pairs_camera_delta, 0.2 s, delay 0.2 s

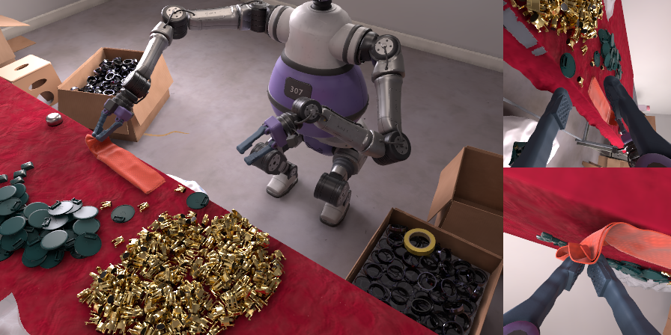R -501 -104 1290, -57 82 -9, 77 49 -41, 4. L -14 -38 1095, -81 59 -5, -35 -54 -76, 40. Camera 1590, -2 -73 -69

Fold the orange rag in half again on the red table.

R: position x=+38 y=-14 z=-60 rotation rx=+6.6 ry=-5.1 rz=+5.9 grip=+3 | L: position x=+0 y=+0 z=+0
